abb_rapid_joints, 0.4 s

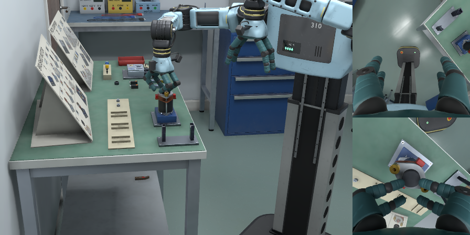R joints 61 79 -59 110 -94 92 129, 431 -374 107, 3 2 -100, 16 99 2, 22, tips 18 -18 109, 19 20 110, -19 18 109, -19 -18 109. L joints 107 6 -80 84 -74 103 -9, 408 -52 273, 0 0 -100, 0 -100 0, 112, tips 19 66 131, 19 -66 131, -19 -66 131, -19 66 131. Torso joints 747. Base. Camera 1591 555 657, -74 -55 -40, -60 80 2
T_ROB_R: MoveAbsJ [61.0,79.0,-59.3,110.1,-94.4,91.9,128.6], vmax, fine, tool0;
T_ROB_R: g_MoveTo 21.9;
T_ROB_R: Set_thumb [18.2,-18.2,108.8];
T_ROB_R: Set_index [18.6,19.9,109.9];
T_ROB_R: Set_middle [-18.6,17.9,109.1];
T_ROB_R: Set_ring [-18.6,-17.9,109.2];
T_ROB_L: MoveAbsJ [106.6,6.0,-80.0,83.8,-74.5,103.0,-8.9], vmax, fine, tool0;
T_ROB_L: g_MoveTo 111.7;
T_ROB_L: Set_thumb [18.6,66.1,131.0];
T_ROB_L: Set_index [18.6,-66.1,131.0];
T_ROB_L: Set_middle [-18.6,-66.1,131.0];
T_ROB_L: Set_ring [-18.6,66.1,131.0];
Set_torso [747.2];
Set_base [0.0,0.0,0.0];

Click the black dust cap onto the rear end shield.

T_ROB_R: MoveAbsJ [61.0,79.0,-59.3,110.1,-94.3,91.9,128.5], vmax, fine, tool0;
T_ROB_R: g_MoveTo 37.0;
T_ROB_R: Set_thumb [18.2,-27.2,110.8];
T_ROB_R: Set_index [18.6,26.5,111.5];
T_ROB_R: Set_middle [-18.6,26.9,111.1];
T_ROB_R: Set_ring [-18.6,-26.9,111.2];
